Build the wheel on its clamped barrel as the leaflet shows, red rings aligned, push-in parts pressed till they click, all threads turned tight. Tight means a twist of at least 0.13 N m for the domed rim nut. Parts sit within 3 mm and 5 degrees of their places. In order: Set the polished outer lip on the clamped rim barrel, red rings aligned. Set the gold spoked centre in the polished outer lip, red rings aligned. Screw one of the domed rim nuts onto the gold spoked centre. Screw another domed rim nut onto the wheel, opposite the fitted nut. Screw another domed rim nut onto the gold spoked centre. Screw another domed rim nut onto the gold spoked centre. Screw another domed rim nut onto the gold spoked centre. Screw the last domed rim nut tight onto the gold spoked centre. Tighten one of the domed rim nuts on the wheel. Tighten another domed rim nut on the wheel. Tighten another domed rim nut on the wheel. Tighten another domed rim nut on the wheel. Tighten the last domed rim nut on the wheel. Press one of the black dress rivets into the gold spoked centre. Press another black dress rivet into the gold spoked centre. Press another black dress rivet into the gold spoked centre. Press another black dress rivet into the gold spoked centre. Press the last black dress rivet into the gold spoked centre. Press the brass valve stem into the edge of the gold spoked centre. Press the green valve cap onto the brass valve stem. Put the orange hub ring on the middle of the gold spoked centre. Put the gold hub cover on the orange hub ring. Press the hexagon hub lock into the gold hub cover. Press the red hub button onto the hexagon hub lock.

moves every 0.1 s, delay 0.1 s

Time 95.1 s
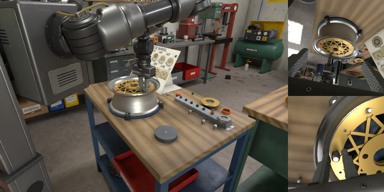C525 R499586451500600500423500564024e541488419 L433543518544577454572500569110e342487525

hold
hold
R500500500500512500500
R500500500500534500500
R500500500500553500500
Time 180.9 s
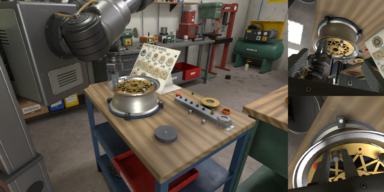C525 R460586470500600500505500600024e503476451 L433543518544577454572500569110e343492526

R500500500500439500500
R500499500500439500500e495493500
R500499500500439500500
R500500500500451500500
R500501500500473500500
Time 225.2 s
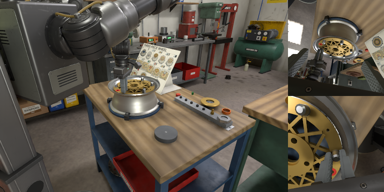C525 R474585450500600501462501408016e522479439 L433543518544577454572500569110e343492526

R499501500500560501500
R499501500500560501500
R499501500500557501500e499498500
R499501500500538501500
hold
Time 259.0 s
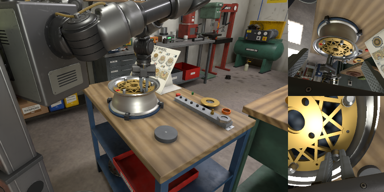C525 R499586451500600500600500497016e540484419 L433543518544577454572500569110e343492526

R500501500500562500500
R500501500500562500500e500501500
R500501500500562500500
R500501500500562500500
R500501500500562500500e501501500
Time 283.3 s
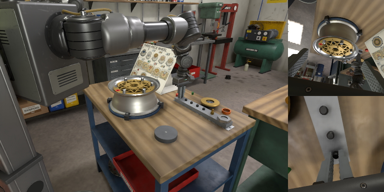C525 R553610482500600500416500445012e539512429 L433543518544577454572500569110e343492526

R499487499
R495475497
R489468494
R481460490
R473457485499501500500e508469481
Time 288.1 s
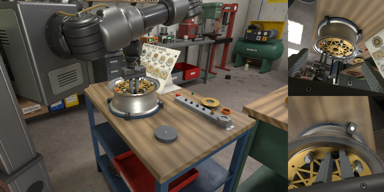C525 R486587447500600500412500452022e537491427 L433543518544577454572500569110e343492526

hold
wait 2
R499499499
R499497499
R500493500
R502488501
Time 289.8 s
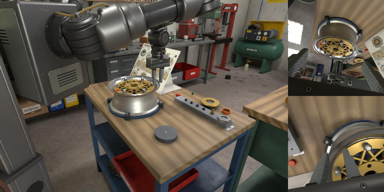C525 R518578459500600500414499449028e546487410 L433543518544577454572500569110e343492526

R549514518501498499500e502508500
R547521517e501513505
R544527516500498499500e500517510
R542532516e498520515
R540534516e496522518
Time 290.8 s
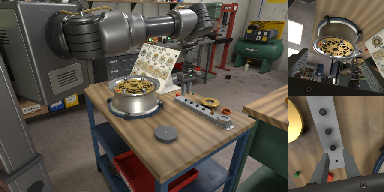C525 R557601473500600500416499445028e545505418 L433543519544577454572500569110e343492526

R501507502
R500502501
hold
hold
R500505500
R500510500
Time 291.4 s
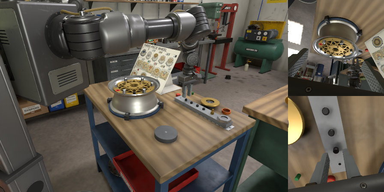C525 R559605473500600500416500445028e544508420 L433543518544577454572500569110e343492526

R500514500
R500513500
R500509500
hold
hold
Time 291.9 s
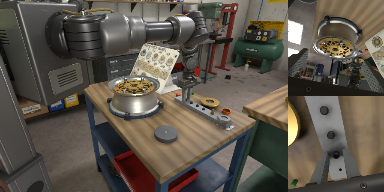C525 R559610474500600500416500445028e544511421 L433543519544577454572500569110e343492526

R499500499500500500472
hold
hold
hold
hold
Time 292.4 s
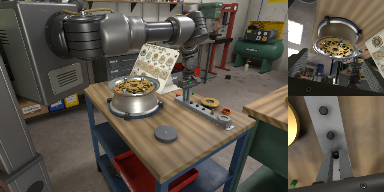C525 R559610473500600500416500445013e544511421 L433543518544577454572500569110e343492526

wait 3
R500494500
R499486500
R494475499
R488467497500499500500
R477461494
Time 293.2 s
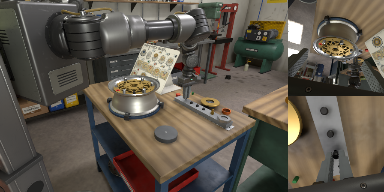C525 R558606473500600500416500445012e545508419 L433543519544577454572500569110e343492526

R469458492500498500500e504470485
R460459490500497501500
R456461488499497501500
R453465488499498501500
R452468489499498500500e495471496
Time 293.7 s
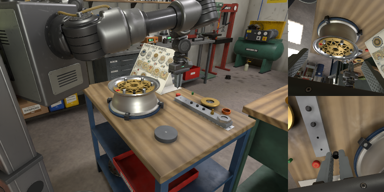C525 R542586469500600501418501442012e547495412 L433543518544577454572500569110e343492526

R449476487499497501500e493473500
R447484486499497501500e492480505
R448495487499498501500e493493510
R453505489500498501500e493498513
R464514491500498501500e495507514
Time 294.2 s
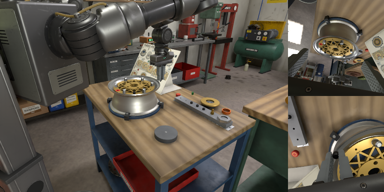C525 R518575463501600500421501439012e544485412 L433543518544577454572500569110e343492526

R476518494e497510512
R488517497
R496513499
R499507499
hold
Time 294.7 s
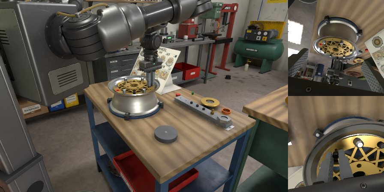C525 R507583461500600500422500438012e542489417 L433543519544577454572500569110e343492526

hold
hold
R500502500
R501505500
R501510500
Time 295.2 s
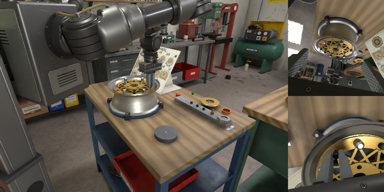C525 R507584461500600500422500438012e543490418 L433543518544577454572500569110e343492526

R500513500
R499513499
R500510500
R500511500
hold
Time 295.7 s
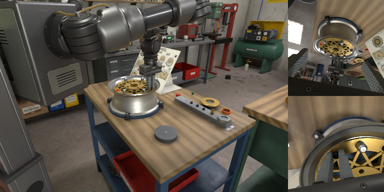C525 R507587461501600501422501438012e543492418 L433543518544577454572500569110e343492526

hold
hold
R500509499
R500507499
R500502499
R500499499
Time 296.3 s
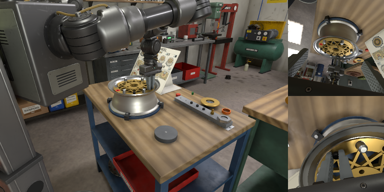C525 R507587461500600501422501438012e543493418 L433543518544577454572500569110e343492526

R500498499
hold
hold
R500499500500500500510
R500500500
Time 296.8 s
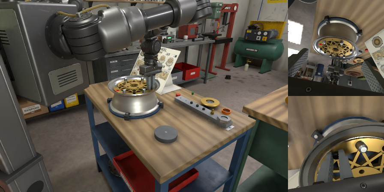C525 R507587461500600500422500438012e543493418 L433543519544577454572500569110e343492526

hold
hold
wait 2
R500499500
R500497499
R500493499
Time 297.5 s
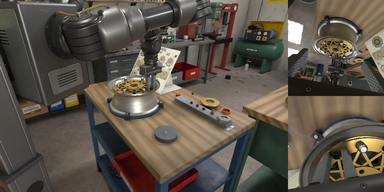C525 R507587461500600500422500438022e543493418 L433543518544577454572500569110e343492526

R501488500
R507483501500499500500
R516480501500498500506
R529483502500497500500e505488483
R540489502499496500500
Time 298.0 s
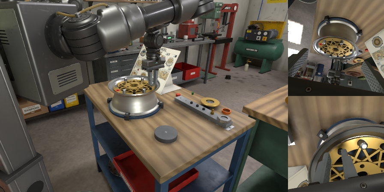C525 R510581461500600500423500437022e544489415 L433543519544577454572500569110e343492526

R549499503499494500500
R552508504500493500500
R553517504500493499500
R552523504500494499500
R549528503500494499500e504515499
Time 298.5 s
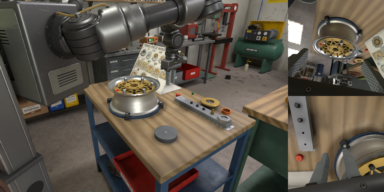C525 R535582463499600499430499429028e547490408 L433543518544577454572500569110e343492526

R548531504501494499500
R546532504501493499500e503525504
R544533503500494499500
R537531503500495499500
R529527503501496499500e499524508
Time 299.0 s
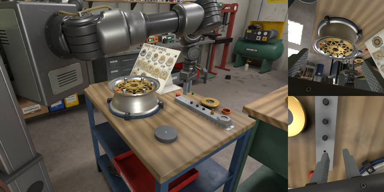C525 R556596464499600500437499422028e549500409 L433543518544577454572500569110e343492526

R517520502e500522503
R508513500
R502506500500499500500
hold
hold
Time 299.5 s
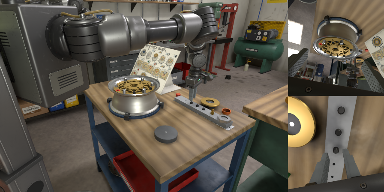C525 R565604465500600500440500420028e548508411 L433543518544577454572500569110e343492526

hold
hold
R500506500
R500511500
R500514500
R500512500
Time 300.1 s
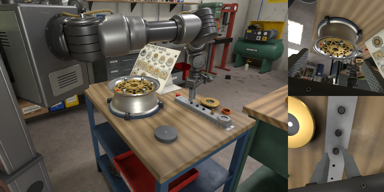C525 R565607465500600500440500420028e548510412 L433543518544577454572500569110e343492526

R500509500
hold
hold
R500499500500500499472
hold
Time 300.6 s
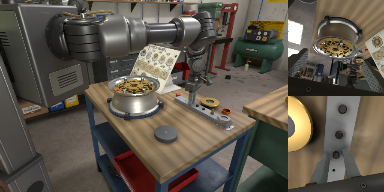C525 R565610465500600500441500420028e548512413 L433543518544577454572500569110e343492526

hold
hold
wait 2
R500494500
R499487500
R494477502500498500500
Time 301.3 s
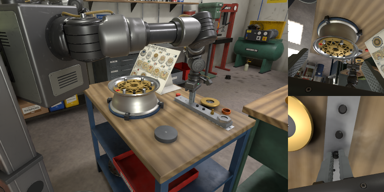C525 R565610465500600500441500420012e548512413 L433543518544577454572500569110e343492526

R487470503500495501500
R477465507500491501500
R469464510500488500500
R461465514500484500500
R456467516499482500500e491475511
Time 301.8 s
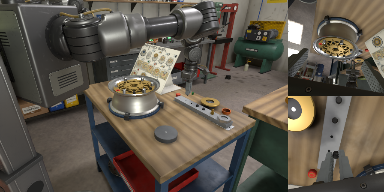C525 R557595467500600500449500414012e548503411 L433543518544577454572500569110e343492526

R453469516499481501500e488475515
R453470516500482501500e487476516
R453473516500482500500
R452476517500481500500
R450483517499481500500
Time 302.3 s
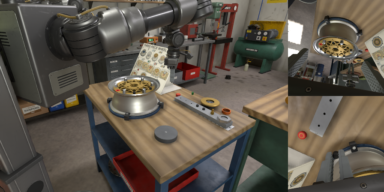C525 R535580475500600500478500402012e543491418 L433543519544577454572500569110e343492526

R449490517500482501500e479486525
R452499516500483501500e478490526
R458507514500485500500
R468513511500489500500
R479518507500493501500
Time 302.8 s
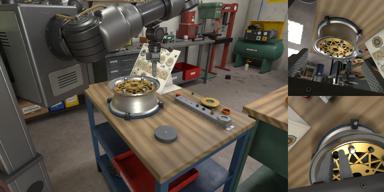C525 R511576483500600500508500400012e533486430 L433543519544577454572500569110e343492526

R490517503
R497513501500499500500
hold
R500502500
hold
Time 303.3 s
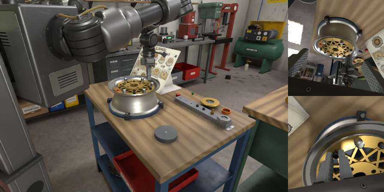C525 R505583485500600500515500401012e530490435 L433543518544577454572500569110e343492526

hold
hold
R501502500
R500505500
R500510500
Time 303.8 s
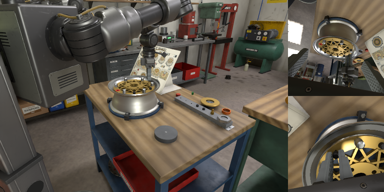C525 R506584486500600500515500401012e530490435 L433543518544577454572500569110e343492526

R500513500
R500513499
R500511499
hold
hold
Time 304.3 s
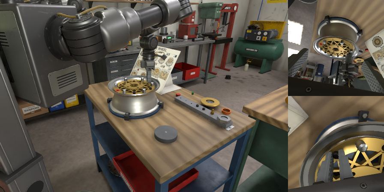C525 R505587485501600501515500401012e531493436 L433543518544577454572500569110e343492526

hold
hold
R500510500
R500507500
R500503500
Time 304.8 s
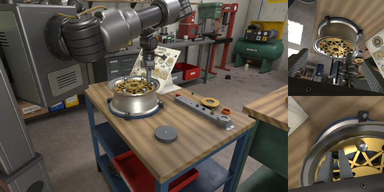C525 R505587485501600500514500401012e531493436 L433543518544577454572500569110e343492526

R500500500
R500498500
hold
hold
R500499500501500500510
R500500500
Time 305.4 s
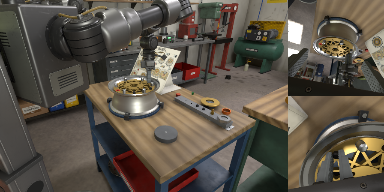C525 R505587485500600500515500401012e531493436 L433543519544577454572500569110e343492526

hold
hold
hold
hold
R500499499
R500497499
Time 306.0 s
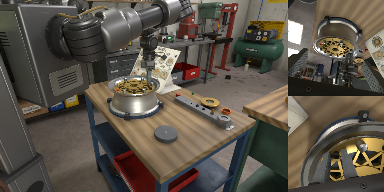C525 R505587486500600500515500401022e531493435 L433543519544577454572500569110e343492526

R500493500
R501488499
R507483497
R515480493500499500506
R527483488e511486480
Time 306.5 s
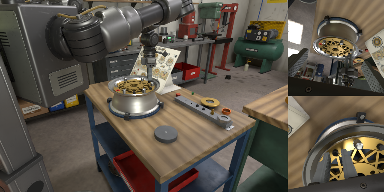C525 R507581485500600500515500401022e531490434 L433543519544577454572500569110e343492526

R538489482499499500500
R546497479499498500500
R550504477500498500500
R551512477500498500500
R550516477
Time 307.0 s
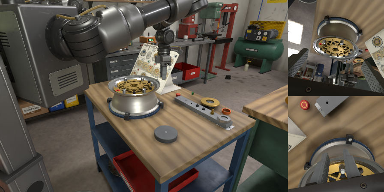C525 R527579476500600500518500402028e539487421 L433543519544577454572500569110e343492526

R548521478500498500500e515512478
R547524479e514514479
R547526479500498499500e514522480
R547527479500498499500
R546527479
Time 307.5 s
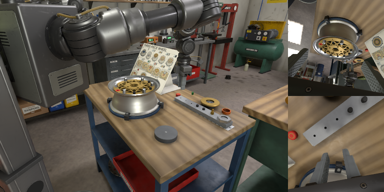C525 R549589466500600500520500402028e547495410 L433543518544577454572500569110e343492526

R544527481500499500500e508524488
R536526483500499500500e506522491
R527523487e504520495
R516516493501499499500e502511497
R508511496
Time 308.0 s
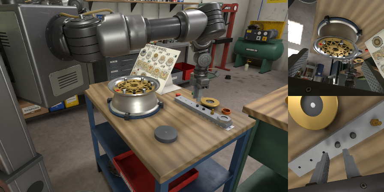C525 R569603456499600500523500403028e551506404 L433543518544577454572500569110e343492526

R503506499
hold
hold
hold
hold
R500505500
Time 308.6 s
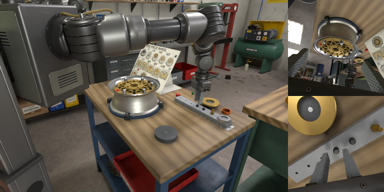C525 R571605456500600500523500403028e551508404 L433543518544577454572500569110e343492526

R499510500
R499514500
R500513500
R500509499
hold
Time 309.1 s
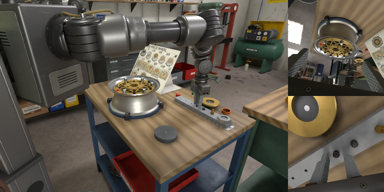C525 R570609456500600500523500403028e551510405 L433543518544577454572500569110e343492526

hold
R500499500500500500472
hold
R500500500
hold
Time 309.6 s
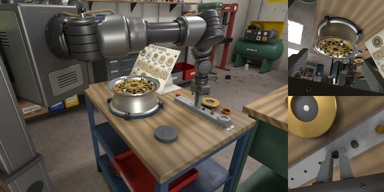C525 R570610456500600500523500403013e551511405 L433543518544577454572500569110e343492526

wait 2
R500494500
R499487500
R493476503500498500500
R485469506499495500500
R474465512499491500500
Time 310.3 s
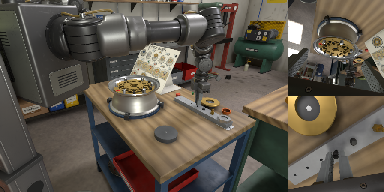C525 R570607456500600500523500403012e551508404 L433543519544577454572500569110e343492526

R464465517500488500500
R456468520500485500500
R452470522500484501500e490477516
R450471523499483501500
R450471523499483501500
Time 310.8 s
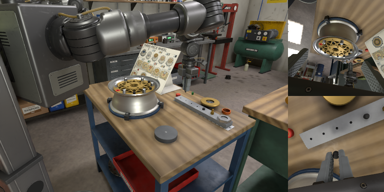C525 R554591463501600500541500409012e549498407 L433543518544577454572500569110e343492526

R449472524500483500500
R449476523500484500500
R447481524500484500500
R446487524500483501500
R445492525500483501500e474490534
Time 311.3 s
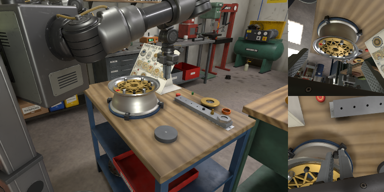C525 R527577476501600500567500426012e541489420 L433543518544577454572500569110e343492526

R444497526500483500500
R443499526500483500500
R443500526500484500500
R448504524500485501500
R454509521500486501500
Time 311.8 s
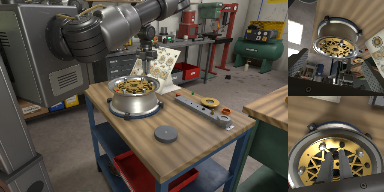C525 R499575489500600500586499448012e526486438 L433543519544577454572500569110e343492526

R465515516500489500500
R476517511501493500500
R488516505501496500500
R496512502
R500507500
